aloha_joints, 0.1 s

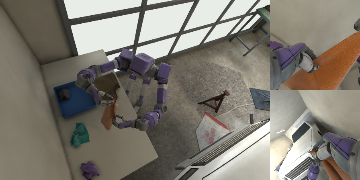R joints 135 36 -53 55 130 -74 43, 580 -110 576, -33 92 -21, 94 34 0, 0, tips 15 45 122, 22 60 126, 4 57 125, -13 53 122. L joints 100 18 -41 69 109 -59 33, 607 -72 331, -44 -87 -22, -89 46 0, 9, tips 16 -37 123, 21 -59 125, 4 -62 125, -13 -63 122. Torso joints 369. Base. Camera 955 26 1469, -48 -2 -87, -31 94 15
[1.739, 0.311, -0.718, 1.206, 1.897, -1.033, 0.581, 0.10, 0.016, -0.037, 0.123, 0.021, -0.059, 0.125, 0.004, -0.062, 0.125, -0.013, -0.063, 0.122, 2.350, 0.630, -0.922, 0.961, 2.272, -1.290, 0.748, 0.00, 0.015, 0.045, 0.122, 0.022, 0.060, 0.126, 0.004, 0.057, 0.125, -0.013, 0.053, 0.122, 0.369, 0.000, 0.000, 0.000]

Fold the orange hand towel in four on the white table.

[1.739, 0.311, -0.718, 1.206, 1.897, -1.033, 0.581, 0.00, 0.016, -0.047, 0.119, 0.020, -0.053, 0.123, 0.004, -0.058, 0.124, -0.013, -0.058, 0.122, 2.351, 0.629, -0.922, 0.960, 2.272, -1.290, 0.748, 0.00, 0.018, 0.062, 0.114, 0.020, 0.044, 0.119, 0.005, 0.051, 0.122, -0.013, 0.054, 0.122, 0.369, 0.000, 0.000, 0.000]
